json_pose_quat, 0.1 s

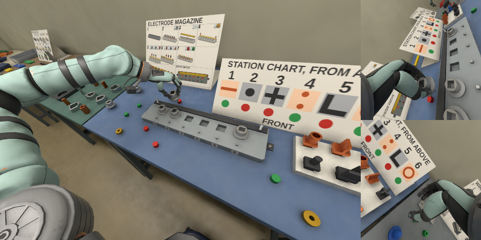R 564 -321 136, 0 0 -100, 98 21 0, 42, tips 13 12 104, 18 66 105, 3 66 106. L 556 309 98, 17 -10 -98, -65 74 -19, 23, tips 13 -20 104, 17 -56 105, 3 -57 105. Base. Head 30 32. Camera 236 46 387, 53 43 -73, 48 -86 -16
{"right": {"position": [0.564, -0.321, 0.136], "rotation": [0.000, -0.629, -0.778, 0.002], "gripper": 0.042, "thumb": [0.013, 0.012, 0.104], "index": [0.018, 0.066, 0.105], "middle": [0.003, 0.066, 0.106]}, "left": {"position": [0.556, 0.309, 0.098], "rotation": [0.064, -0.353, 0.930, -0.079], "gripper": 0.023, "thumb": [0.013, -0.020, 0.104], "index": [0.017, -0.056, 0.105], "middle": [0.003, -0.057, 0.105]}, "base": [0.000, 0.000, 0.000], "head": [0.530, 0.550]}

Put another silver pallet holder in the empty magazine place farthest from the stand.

{"left": {"position": [0.527, 0.261, 0.091], "rotation": [0.066, -0.287, 0.949, -0.108], "gripper": 0.009, "thumb": [0.014, -0.043, 0.096], "index": [0.017, -0.042, 0.100], "middle": [0.004, -0.049, 0.102]}}
